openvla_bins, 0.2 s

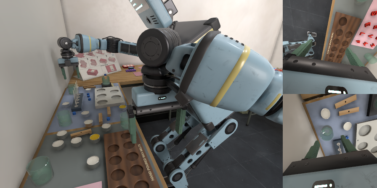R -450 -112 1010, 3 92 40, 96 -14 24, 70. L 39 97 391, 2 92 40, -96 12 -24, 110. Base. Camera 408, -2 -92 -40

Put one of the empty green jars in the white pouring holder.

121 139 132 128 128 128 162 128 128 128 128 128 128 255 128 128 128
